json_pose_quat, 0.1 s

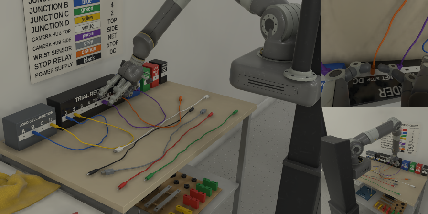R 737 -5 53, 32 18 -93, -6 98 17, 16, tips 0 -21 158, 30 124 157, 0 19 160, -30 124 157. Base. Camera -388 1323 761, 52 -76 -40, -82 -58 3
{"arm": {"position": [0.737, -0.005, 0.053], "rotation": [0.163, -0.015, 0.982, 0.090], "gripper": 0.016, "thumb": [0.000, -0.021, 0.158], "index": [0.030, 0.124, 0.157], "middle": [0.000, 0.019, 0.160], "ring": [-0.030, 0.124, 0.157]}, "base": [0.000, 0.000, 0.000]}

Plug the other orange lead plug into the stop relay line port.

{"arm": {"position": [0.724, -0.013, 0.069], "rotation": [0.164, -0.002, 0.983, 0.088], "gripper": 0.020, "thumb": [0.000, -0.024, 0.158], "index": [0.030, 0.124, 0.158], "middle": [0.000, 0.022, 0.160], "ring": [-0.030, 0.125, 0.157]}}
